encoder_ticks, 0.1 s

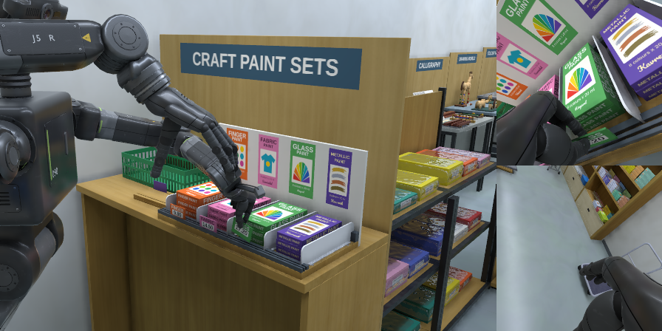R joints 4 122 18 119 106 -61 40, 384 -328 404, 0 0 -100, 100 0 0, 96, tips 15 -12 123, 21 106 124, 4 106 125, -13 107 122, -28 104 102. L joints 73 29 -88 92 40 -111 110, 502 212 93, -8 18 -98, -59 -80 -10, 0, tips 15 -38 124, 17 -51 125, 6 -45 62, -10 -43 56, -22 -42 51. Torso joints 379. Base. Camera 415 -1066 613, 8 96 -26, 100 -7 2
2089,3438,2254,3404,3253,1353,2498,96,15,-12,123,21,106,124,4,106,125,-13,107,122,-28,104,102,2880,2378,1042,3098,2504,787,3300,0,15,-38,124,17,-51,125,6,-45,62,-10,-43,56,-22,-42,51,379,0,0,2048

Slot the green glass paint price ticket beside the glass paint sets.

2089,3438,2254,3404,3253,1353,2498,96,15,-12,123,21,106,124,4,106,125,-13,107,122,-28,104,102,2875,2371,1034,3094,2496,787,3300,0,17,-49,120,18,-41,121,6,-45,63,-10,-43,55,-22,-42,51,379,0,0,2048
